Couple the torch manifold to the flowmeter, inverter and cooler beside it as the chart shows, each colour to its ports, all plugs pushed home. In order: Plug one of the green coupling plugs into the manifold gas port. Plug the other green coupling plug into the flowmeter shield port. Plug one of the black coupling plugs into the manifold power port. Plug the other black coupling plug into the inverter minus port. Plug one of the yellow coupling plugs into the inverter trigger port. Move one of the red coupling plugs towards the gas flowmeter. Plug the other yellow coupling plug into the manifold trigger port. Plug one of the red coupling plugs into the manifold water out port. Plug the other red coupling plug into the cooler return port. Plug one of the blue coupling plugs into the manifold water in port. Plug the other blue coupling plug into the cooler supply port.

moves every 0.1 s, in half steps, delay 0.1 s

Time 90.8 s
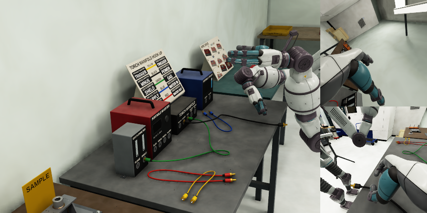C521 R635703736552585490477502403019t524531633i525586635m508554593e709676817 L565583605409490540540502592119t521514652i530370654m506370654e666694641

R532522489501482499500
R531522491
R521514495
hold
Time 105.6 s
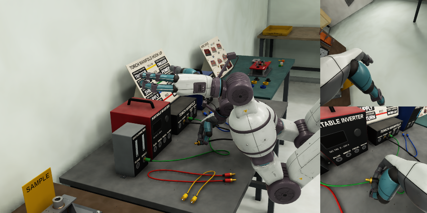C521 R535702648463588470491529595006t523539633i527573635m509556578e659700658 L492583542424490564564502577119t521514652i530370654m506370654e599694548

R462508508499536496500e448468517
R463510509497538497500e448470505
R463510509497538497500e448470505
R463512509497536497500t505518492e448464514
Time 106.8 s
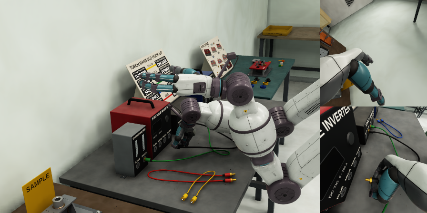C521 R507711657453588493553534578006t523538633i527573635m509556578e628682657 L492583542424490564564502577119t521514652i530370654m506370654e599694548

R494500503
hold
hold
hold
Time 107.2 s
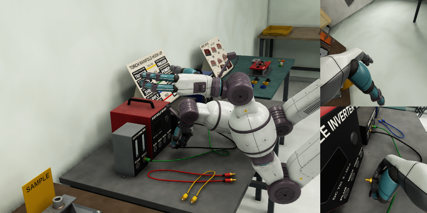C521 R506711658453588493552534578006t523538633i527573635m509556578e626681656 L492583542424490564564502577119t521514652i530370654m506370654e599694548

R500500500500502500500
hold
R500500500
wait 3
R490500504
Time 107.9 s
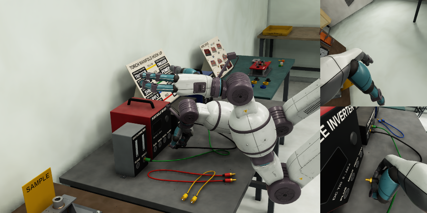C521 R506711658452588494553534578006t523538633i527573635m509556578e626681656 L492583542424490564564502577119t521514652i530370654m506370654e599694548

R479502510
R472502515501502499500
R472504515
R473502513500502500500
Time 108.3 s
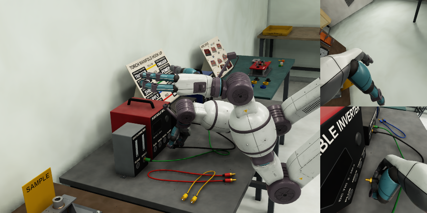C521 R501712660453588494554534577006t523539633i527573635m509556578e622677655 L492583542424490564564502577119t521514652i530370654m506370654e599694548

R482500510
R490498504
hold
hold
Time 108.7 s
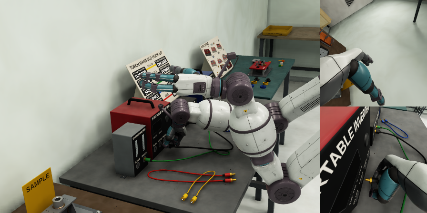C521 R498712662453588494554534577006t523539633i527573635m509556578e620675654 L492583542424490564564502577119t521514652i530370654m506370654e599694548

R501500501
hold
hold
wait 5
R492500503
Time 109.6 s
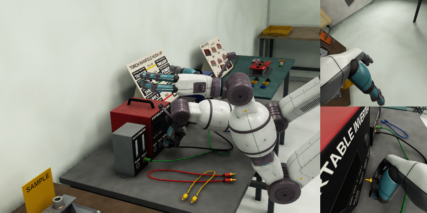C521 R498712662453588494554534577006t523538633i527573635m509556578e620675654 L492583542424490564564502577119t521514652i530370654m506370654e599694548

R486500506
R485498507
R487500507
R492500503
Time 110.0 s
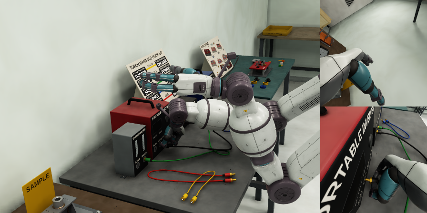C521 R495712663453588494554534577006t523538633i527573635m509556578e618674654 L492583542424490564564502577119t521514652i530370654m506370654e599694548

hold
hold
hold
R494500503500502500500e493490504
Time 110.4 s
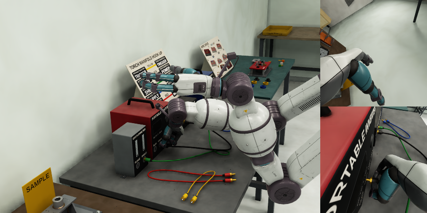C521 R494712664453588494554534577006t523538633i527573635m509556578e617673654 L492583542424490564564502577119t521514652i530370654m506370654e599694548

R489500506499504499500
R486498506499504499500
R486500506499504499500
R486500506
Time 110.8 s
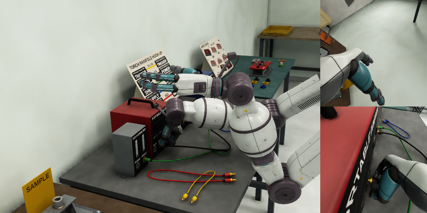C521 R493712664453588495556534576005t523539633i527573635m509556578e616671654 L492583542424490564564502577119t521514652i530370654m506370654e599694548

R485500507
R480500509
R480500509
Rt504517492i503483491
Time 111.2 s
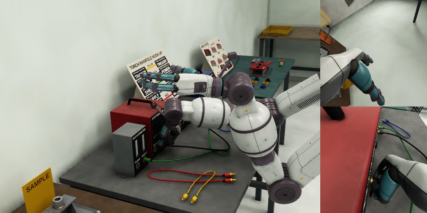C521 R491712665453588495556534575005t521539632i527574635m509556578e613669653 L493583542424490564564502577119t521514652i530370654m506370654e599694548

hold
hold
hold
R496500501t505513495i503487494
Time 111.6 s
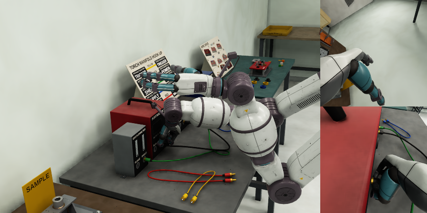C521 R491711665453588495557534575005t519539632i527574635m509556578e613669653 L493583542424490564564502577119t521514652i530370654m506370654e599694548

R501498499t502504498i501495498
R501498499t500499500i499500500
Ri499500500
Ri500501500
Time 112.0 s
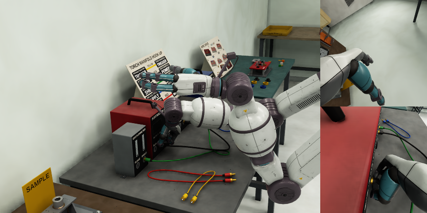C521 R491711665453588495556534575007t520538633i526575636m509556578e614669653 L492583543424490564564502577119t521514652i530370654m506370654e599694548

R501498499t500499499
R506488500t500497500i500502499
R513476501t501492502i499508499m500499504
R527462495507502504500t503493501i499510499m500498508
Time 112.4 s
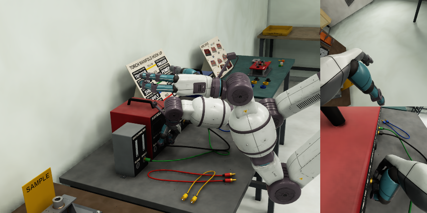C521 R492709665453588495556534575012t520534633i526578635m509556579e615670654 L492583542424490564564502577119t521514652i530370654m506370654e599694548

R542458485514504508500t503497500i499507500m500499510
R556460471520506511500t503501499i500502500m500499509e541538515
R564464462521508512500m500500506e544540512
R559474459517508511500t501501500m500500504e538536504
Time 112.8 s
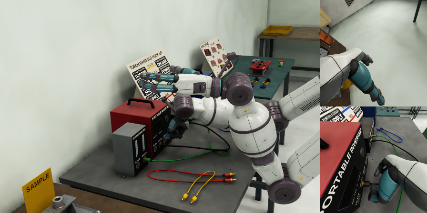C521 R501700662447585507557529577018t523531633i526585635m509554590e621675656 L492583542424490564564502577119t521514652i530370654m506370654e599694548

R546484467513506507500
R525492480509502503500
hold
R500502500
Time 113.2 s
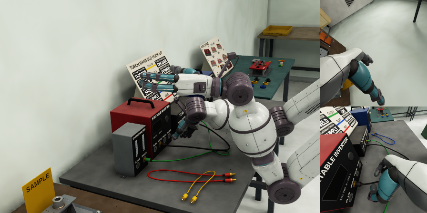C521 R510697656443581515558526577017t524532633i526585635m509554592e627681657 L492583542424490564564502577119t521514652i530370654m506370654e599694548

hold
R500500497t500498500i499502500
R501494490500494500500t500494500i499505500
R505490480503484500500t500491502i498509502
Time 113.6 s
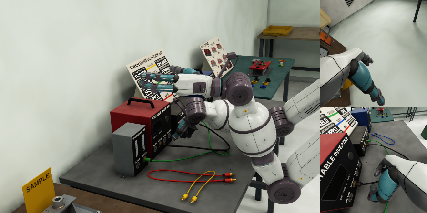C521 R510697656443581515558526578018t524531633i525586635m509554592e627681656 L492583542424490564564502577119t521514652i530370654m506370654e599694548

R509486467504476499500t498489508i498510507
R512484459504470499500t496489514i497511513
R513482454504466501500t498491515i498510516e520504525
R516486452504464501500t500493512i499505511e523502528
